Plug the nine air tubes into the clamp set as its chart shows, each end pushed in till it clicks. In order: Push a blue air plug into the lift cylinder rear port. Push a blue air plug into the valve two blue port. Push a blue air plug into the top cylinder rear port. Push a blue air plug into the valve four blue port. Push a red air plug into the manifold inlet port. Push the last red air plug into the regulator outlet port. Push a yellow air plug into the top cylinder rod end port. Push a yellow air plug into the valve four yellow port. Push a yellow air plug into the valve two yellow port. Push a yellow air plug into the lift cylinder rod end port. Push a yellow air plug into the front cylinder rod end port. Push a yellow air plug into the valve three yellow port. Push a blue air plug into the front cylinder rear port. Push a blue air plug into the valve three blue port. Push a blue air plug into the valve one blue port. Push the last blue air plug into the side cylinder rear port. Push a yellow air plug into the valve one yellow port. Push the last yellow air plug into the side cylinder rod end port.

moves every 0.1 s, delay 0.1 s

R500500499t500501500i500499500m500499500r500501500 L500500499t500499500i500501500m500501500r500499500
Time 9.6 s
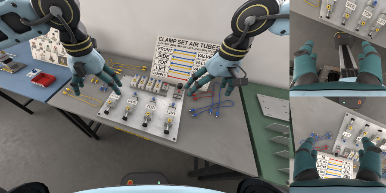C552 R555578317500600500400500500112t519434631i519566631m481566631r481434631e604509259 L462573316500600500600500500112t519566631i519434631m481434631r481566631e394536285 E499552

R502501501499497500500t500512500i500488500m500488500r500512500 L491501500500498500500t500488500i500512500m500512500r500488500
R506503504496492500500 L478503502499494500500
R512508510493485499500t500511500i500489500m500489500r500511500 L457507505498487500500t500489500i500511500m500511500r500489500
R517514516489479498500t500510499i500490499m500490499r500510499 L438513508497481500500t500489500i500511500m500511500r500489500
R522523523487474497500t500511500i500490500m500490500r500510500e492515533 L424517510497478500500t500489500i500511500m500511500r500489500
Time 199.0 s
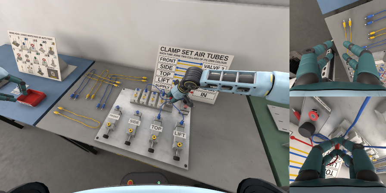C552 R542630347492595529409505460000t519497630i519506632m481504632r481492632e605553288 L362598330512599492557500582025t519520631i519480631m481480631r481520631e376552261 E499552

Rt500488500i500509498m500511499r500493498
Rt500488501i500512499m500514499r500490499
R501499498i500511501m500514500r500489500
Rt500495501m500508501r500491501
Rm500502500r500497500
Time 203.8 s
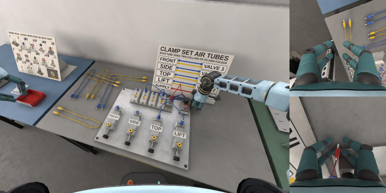C552 R580651348500600500459500409022t519481631i519519631m481519630r481480631e607562285 L362598330512599492557500582025t519520631i519480631m481480631r481520631e375552261 E499552

Rt500504500i500495500r500501500
Rt500504500i500495500m500496500r500500499
Rt500504500i500495500m500495500
Rt500504500i500495500
Rt500505500i500495500
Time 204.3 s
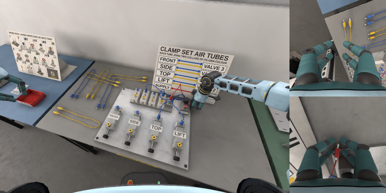C552 R580650348500600500459500409009t519487631i519512631m481518631r481480631e607562285 L362598330512599492557500582025t519520631i519480631m481480631r481520631e375552261 E499552

Rt500504500i500495500m500495500
Rt500505500i500495500
Rt500505500i500495500m500501500
Rt500505500m500501500
Rt500501499i500496498m500496499r500504499
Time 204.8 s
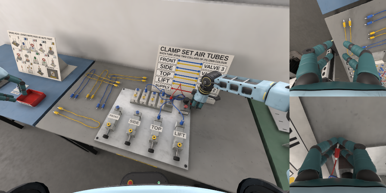C552 R580651348500600500459500409000t519493632i519507632m481517630r481480631e607562285 L362598330512599492557500582025t519520631i519480631m481480631r481520631e375552261 E499552

Rt500503498i500493497m500493499r500507499
hold
hold
hold
hold
hold
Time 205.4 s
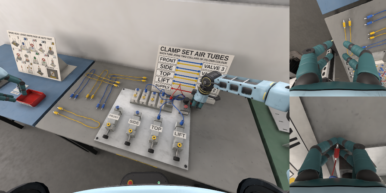C552 R580651348500600500459500409000t519493631i519505631m481512629r481481631e607562285 L362598330512599492557500582025t519520631i519480631m481480631r481520631e375552261 E499552

Rt500503499i500495498
hold
hold
Rt500502499
hold
Ri500496498
hold
hold
hold
hold
Ri500496498
hold
hold
hold
hold
Rt500502499
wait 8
Ri500497498
hold
hold
hold
Rt500501499
hold
hold
hold
hold
hold
hold
hold
Rt500502499
hold
hold
Ri500496499
Rt500502500
hold
hold
hold
hold
R501497498t500502499
R501491498
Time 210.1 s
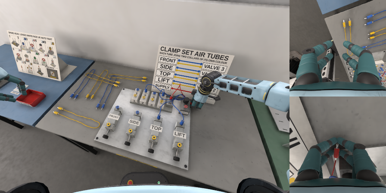C552 R580651348500600500459500409000t519492631i519505631m481511629r481481631e607562285 L362598330512599492557500582025t519520631i519480631m481480631r481520631e375552261 E499552

R502478496e504488498
R503465494500501500500
R504458490500504500500r500502499
R505457486500508500500
R507460481499512500500t500502500i500501500m500499501r500503501
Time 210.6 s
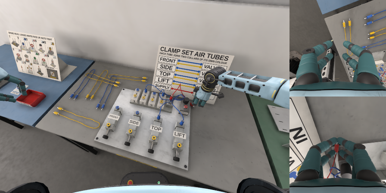C552 R580640346500600501457501410000t519492630i519505631m481510629r481487630e611556280 L362598330512599492557500582025t519520631i519480631m481480631r481520631e375552260 E499552

R509466475499515500500r500502501
R511478468499516500500m500498501
R512493464499517500500t500502500i500499500m500497501r500504500
R512510464499517501500i500498500m500497501r500504500
R511523468499515501500t500499500m500496500r500504500
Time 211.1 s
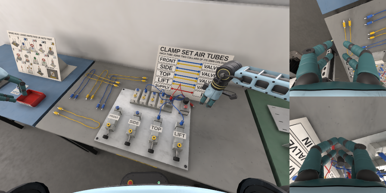C552 R584630335501600501439501421000t519493631i519508631m481508631r481490631e619554268 L362598330512599492557500582025t519520631i519480631m481480631r481520631e375552260 E499552

R509529476499511501500m500496500r500504500
R506529484499506500500m500497500r500504500
R504524490t500503499i500496498m500497499r500503499
R503518494t500507498i500491496m500492496r500507497
Rt500508497i500489495m500490495r500509495
